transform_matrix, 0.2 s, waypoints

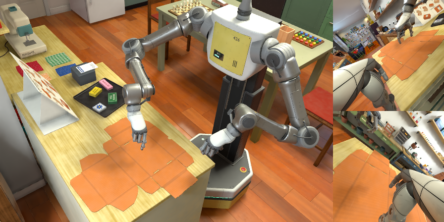R 672 -34 72, 13 -5 -99, 31 95 0, 54, tips 11 3 134, 16 99 135, 7 47 81, -11 43 71. L 481 243 86, 5 -11 -99, -96 28 -8, 25, tips 15 -21 123, 17 -77 123, 7 -47 80, -11 -43 71. Camera 1231 710 1096, -52 -53 -67, -74 68 4
right matrix: -0.941 0.314 0.131 0.672 0.310 0.950 -0.047 -0.034 -0.139 -0.003 -0.990 0.072; gripper: 0.054; thumb: 0.011 0.003 0.134; index: 0.016 0.099 0.135; middle: 0.007 0.047 0.081; ring: -0.011 0.043 0.071
left matrix: -0.285 -0.957 0.052 0.481 -0.954 0.278 -0.114 0.243 0.094 -0.082 -0.992 0.086; gripper: 0.025; thumb: 0.015 -0.021 0.123; index: 0.017 -0.077 0.123; middle: 0.007 -0.047 0.080; ring: -0.011 -0.043 0.071

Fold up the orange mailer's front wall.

right matrix: -0.941 0.314 0.130 0.671 0.310 0.950 -0.047 -0.034 -0.138 -0.004 -0.990 0.066; thumb: 0.011 0.002 0.134; index: 0.015 0.099 0.135; ring: -0.010 0.043 0.072
left matrix: -0.327 -0.943 0.056 0.489 -0.939 0.318 -0.133 0.197 0.107 -0.096 -0.990 0.073; gripper: 0.027; thumb: 0.015 -0.021 0.122; index: 0.017 -0.081 0.123; middle: 0.007 -0.047 0.081; ring: -0.011 -0.043 0.072
